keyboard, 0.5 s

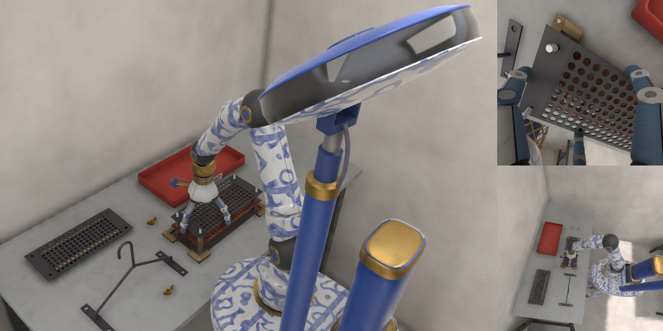R -73 1050 1076, 0 100 0, 65 0 76, 142, tips 0 -82 145, 71 38 146, -72 38 146. Base. Camera 1130, 4 61 79, 100 -7 0

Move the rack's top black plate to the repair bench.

> a4 s4 x16 thumb 0 10 1 index -19 -7 -2 middle 20 -7 -2
